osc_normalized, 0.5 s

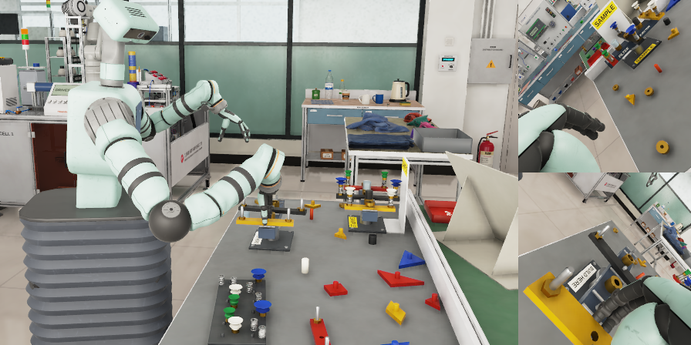R 434 -195 929, 0 1 -100, 24 97 1, 22, tips 13 20 104, 20 55 105, 5 55 105. L 400 411 1038, 0 0 -100, -98 17 0, 81, tips 13 10 103, 18 -89 104, 3 -90 105. Base. Camera 231 -1566 1382, 13 96 -23, 99 -13 1

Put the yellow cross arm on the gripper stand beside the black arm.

[0.088, 0.330, 0.049, 0.007, -0.005, -0.043, 0.82, 0.000, 0.000, 0.000, 0.000, 0.000, 0.000, 0.000, 0.000, 0.000, 0.002, 0.005, -0.002, 0.000, 0.000, 0.000, -1.00, 0.000, 0.000, 0.000, 0.000, 0.000, 0.000, 0.000, 0.000, 0.000, 0.000, 0.000, 0.000]
